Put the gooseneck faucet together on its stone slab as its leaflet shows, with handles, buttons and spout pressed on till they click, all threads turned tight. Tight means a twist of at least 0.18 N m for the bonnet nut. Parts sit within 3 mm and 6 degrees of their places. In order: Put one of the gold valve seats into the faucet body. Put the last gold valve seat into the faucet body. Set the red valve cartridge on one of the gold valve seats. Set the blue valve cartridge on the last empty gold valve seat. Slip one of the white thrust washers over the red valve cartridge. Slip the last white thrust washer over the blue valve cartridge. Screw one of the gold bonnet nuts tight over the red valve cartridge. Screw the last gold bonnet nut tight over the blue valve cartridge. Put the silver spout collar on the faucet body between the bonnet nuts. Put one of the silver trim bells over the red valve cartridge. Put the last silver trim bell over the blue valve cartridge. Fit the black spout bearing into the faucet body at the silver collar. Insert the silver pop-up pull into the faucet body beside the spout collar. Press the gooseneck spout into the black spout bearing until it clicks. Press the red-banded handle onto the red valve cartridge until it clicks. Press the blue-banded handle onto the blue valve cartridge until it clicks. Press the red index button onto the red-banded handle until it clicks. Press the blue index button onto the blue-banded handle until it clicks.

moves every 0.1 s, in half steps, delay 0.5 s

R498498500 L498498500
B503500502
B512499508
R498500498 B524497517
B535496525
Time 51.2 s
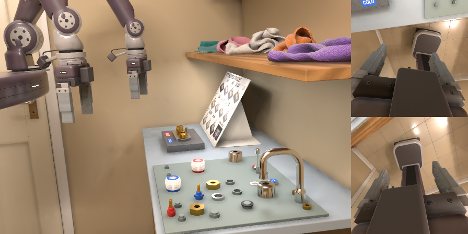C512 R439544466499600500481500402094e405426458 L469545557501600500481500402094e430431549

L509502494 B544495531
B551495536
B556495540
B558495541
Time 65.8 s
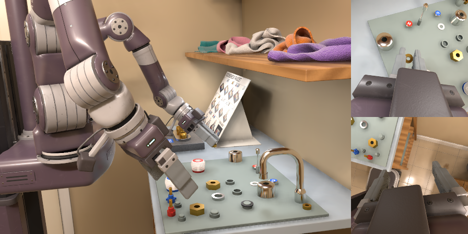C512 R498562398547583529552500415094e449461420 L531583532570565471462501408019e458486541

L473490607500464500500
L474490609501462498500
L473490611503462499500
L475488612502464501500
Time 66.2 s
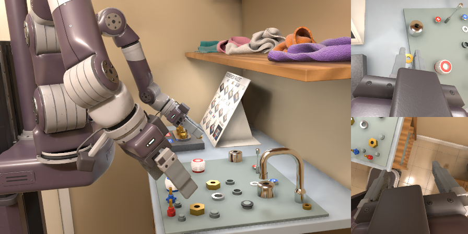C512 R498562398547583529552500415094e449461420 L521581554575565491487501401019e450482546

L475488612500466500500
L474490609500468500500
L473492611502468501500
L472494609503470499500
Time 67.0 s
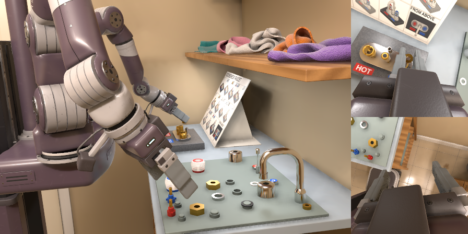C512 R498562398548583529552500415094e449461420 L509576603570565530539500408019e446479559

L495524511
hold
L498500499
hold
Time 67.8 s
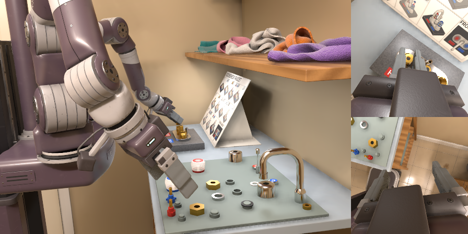C512 R498562398547583529552500415094e449461420 L503584623563564543556500417019e448487569

hold
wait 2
L501500503
L501504503
L501510503
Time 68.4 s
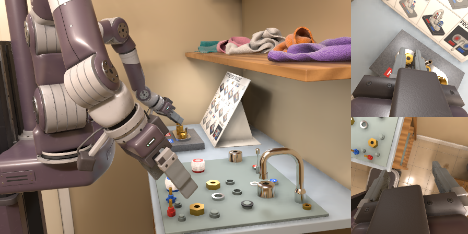C512 R498562398547583529552500415094e449461420 L504584623563564543556501417019e448487569

L500516500
hold
L498502499
hold
hold
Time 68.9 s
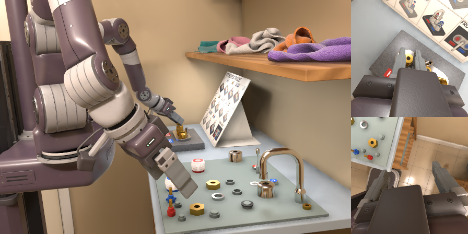C512 R498562398547583529552500415094e449461420 L504585624563564543556501417019e449489570

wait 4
L496500498500500500510
L496500498500500500507
L500498500
hold
R489502499498502504460
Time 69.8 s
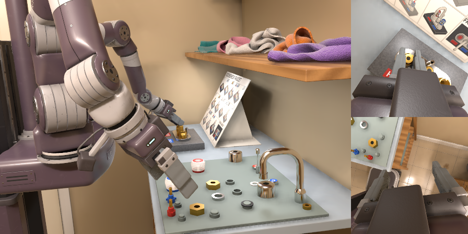C512 R498562398547583529552500415094e449461420 L504587624563564543556501417019e449490571

R470504497492506512460
R452506494486512520460 L495488502501498503500
R438506495482514524480 L486468506504494506500
R431508496481514526500 L474456512505488513500
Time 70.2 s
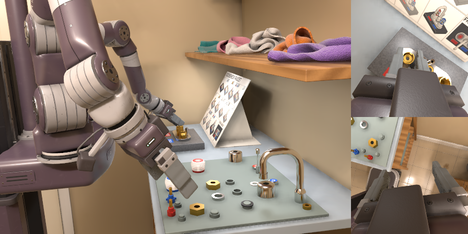C512 R498562398547583529552500415094e449461420 L504587624563564543556500417028e449490571

R429512499478514527500 L462454519502482519500
R449518509477506524500e486494529 L451456523498478521500e486456478
R484524523478488518500 L446460525494476522500
R516522530479476512500 L443464526489474519500
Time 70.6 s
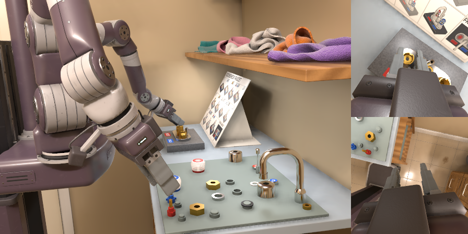C512 R492563397542588522548499412045e447459424 L504586624563565544556501417026e449489570

R536518526479472507500 L441466525486472515500
R549514524480470504500 L441464525484472510500
R561512525482470500500e514502498 L441466525481474506500e491460514
R569512527483470494500e508508506 L447472523480476504500e489472514
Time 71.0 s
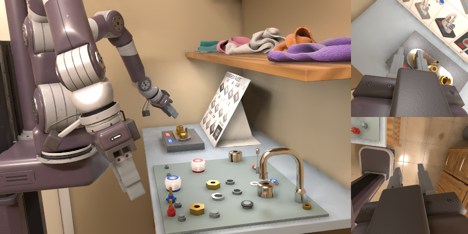C512 R479566398526596505541493409035e442456433 L496577628549571551565510425026e445480564

R571512528486474491500 L456480518479480501500
R569510527489478490500 L460486514480484499500
R564510524494482488500 L474494507485490499500
R555510524502488487500 L487500505491494500500
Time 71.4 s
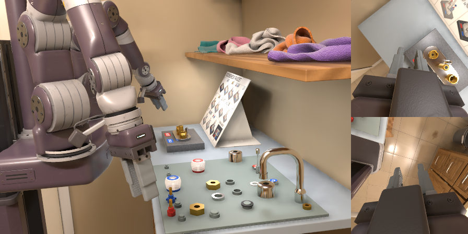C512 R487571404520598492562481423035e447457434 L482568633528581551579510440026e442470563

R550508524504492487500 L490504502495496502500
R548506525507494486500 L491504500496496500500
R554506526510494485500 L493502501496498500500
R571508532516492481500
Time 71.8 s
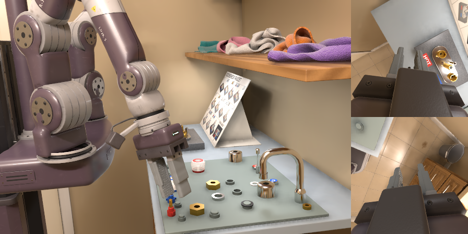C512 R500573409526596486572472437035e452459434 L473565637522588543586503449026e440468564

R585512541524492478500
R589512541531494477500
R584508538533494478500
R576506537536494482500
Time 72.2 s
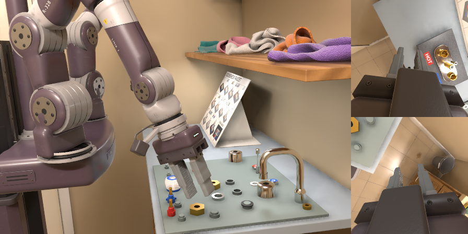C512 R511576415535593490574466442035e454465434 L471565637520590539588501452026e439469566

R571506537536492484500
R569508536537492487500e552546476
R568508535536490491500e563540471
R566506534535486492500
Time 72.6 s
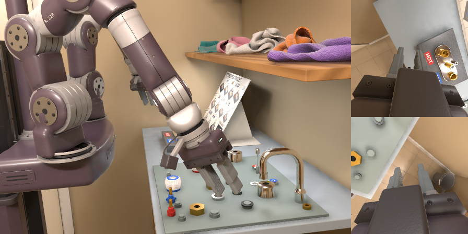C512 R528579423548588507572465440035e460474433 L471565638520590538588500452026e439469567

R566506534534482494500
R564506533533480496500
R563506535530478497500
R561510534525476499500
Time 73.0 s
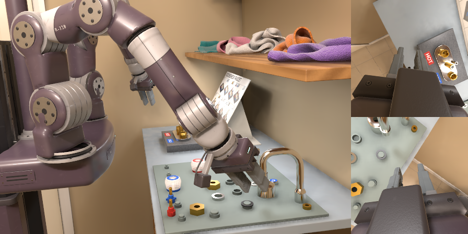C512 R546582433555576534573476435035e473487428 L471565638520590538588500452026e439469567

R560514531519472502500
R559516531512468503500
R556524531509466504500
R546538529509466504500
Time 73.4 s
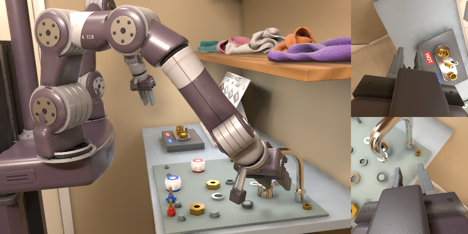C512 R560584441550564558581490442035e488499423 L471565637520590538588500452026e439469567

R529550523511470505500
R512528508515478505500e510600494 Le490532475
Re497580488
Re494574486
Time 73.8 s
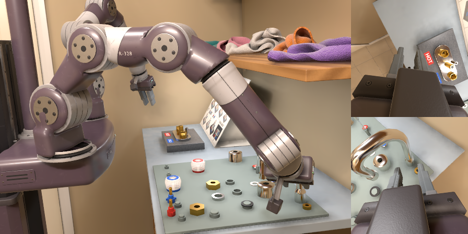C512 R572585447537559571590496456035e507500419 L471565637520590538588500452026e440466569

Re495574487
Re494576488
R504500497517484506500e494574488
Re494574488
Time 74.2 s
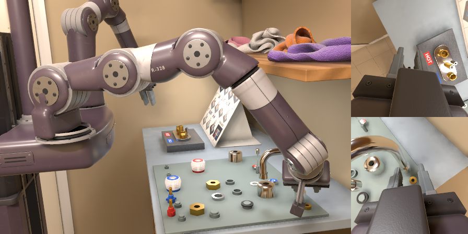C512 R577592451529562573594497465035e513506421 L472566638520591537588500452026e440466569

Re496504503
R503498495e496504503
R498502499499502502495
R500510496498506508500
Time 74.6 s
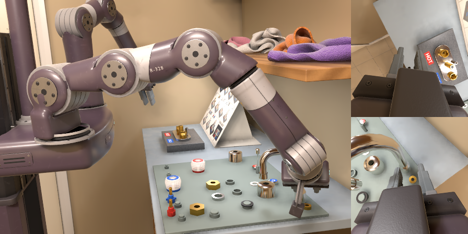C512 R577592451530562573593496464035e513506421 L471565638520590538588500452026e439469567

R501518494497508510500
R500530496
R499536497499502502500
R498530499
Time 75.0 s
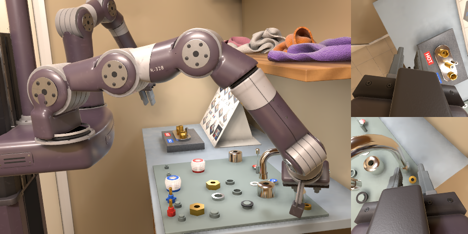C512 R577592451530562573593496464035e513506421 L471565637520590538588500452026e439469567

R498518499
R498506499500500500500
hold
hold
